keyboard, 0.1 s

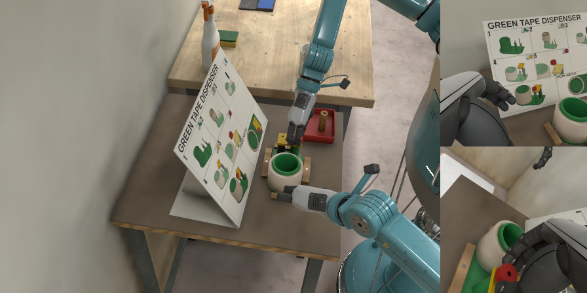R 192 883 872, 0 100 1, -53 1 -85, 21, tips 15 28 124, 24 63 125, 6 64 124. L 177 812 613, 12 79 60, 98 0 -20, 84, tips 15 3 124, 21 -96 125, 4 -96 125. Base. Camera 989, -2 72 69, 100 3 0

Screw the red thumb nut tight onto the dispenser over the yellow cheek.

R> a1 e5 x15
